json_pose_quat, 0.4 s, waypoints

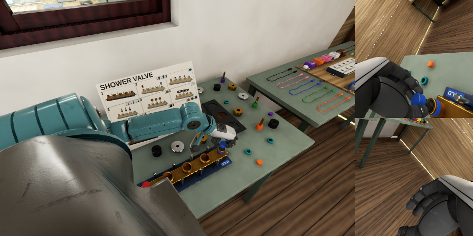R 329 -412 189, 0 0 -100, 100 9 0, 30, tips 15 24 125, 24 69 125, 6 69 125. L 452 283 92, 24 7 -97, -81 56 -16, 18, tips 15 -30 124, 24 -62 125, 6 -64 125. Base. Head 55 45. Camera 84 66 627, 40 58 -71, 82 -57 0
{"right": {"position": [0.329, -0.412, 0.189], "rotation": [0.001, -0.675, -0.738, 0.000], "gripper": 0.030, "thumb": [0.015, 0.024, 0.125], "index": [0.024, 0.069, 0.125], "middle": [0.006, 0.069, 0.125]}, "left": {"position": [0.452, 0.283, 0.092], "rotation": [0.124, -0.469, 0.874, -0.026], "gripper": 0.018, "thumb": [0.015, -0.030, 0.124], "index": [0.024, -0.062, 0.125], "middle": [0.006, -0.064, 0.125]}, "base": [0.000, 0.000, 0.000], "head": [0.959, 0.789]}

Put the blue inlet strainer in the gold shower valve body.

{"right": {"thumb": [0.015, 0.025, 0.125]}, "left": {"position": [0.450, 0.283, 0.091], "gripper": 0.004, "thumb": [0.016, -0.046, 0.119], "index": [0.023, -0.054, 0.123], "middle": [0.006, -0.056, 0.122]}}
